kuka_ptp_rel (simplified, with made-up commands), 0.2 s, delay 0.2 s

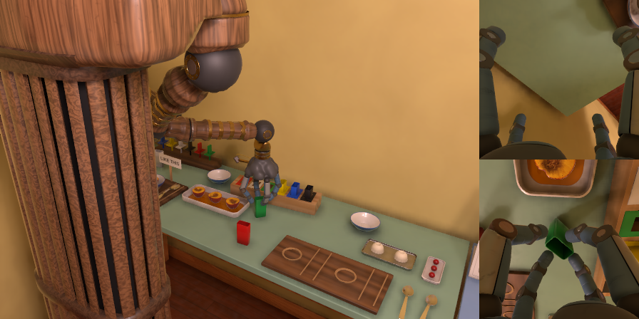R joints -74 57 110 104 -53 -82 3, 559 -130 85, 0 0 -100, 74 -67 0, 55, tips 0 -37 179, 27 0 179, 0 37 179, -27 0 179. L joints -14 48 87 97 -49 -97 11, 528 600 151, 0 0 -100, 0 -100 0, 195, tips 0 110 179, 110 0 179, 0 -110 179, -110 0 179. Torso joints 511. Base. Camera -648 -739 898, 78 46 -43, 51 -86 1

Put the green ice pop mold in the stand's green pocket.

R: GRIP(44.0)
R: SET_thumb({thumb_x 0.0, thumb_y 2.5, thumb_z 0.0})
R: SET_index({index_x -3.1, index_y 0.0, index_z 0.0})
R: SET_middle({middle_x 0.0, middle_y -2.6, middle_z 0.0})
R: SET_ring({ring_x 2.6, ring_y 0.0, ring_z 0.0})
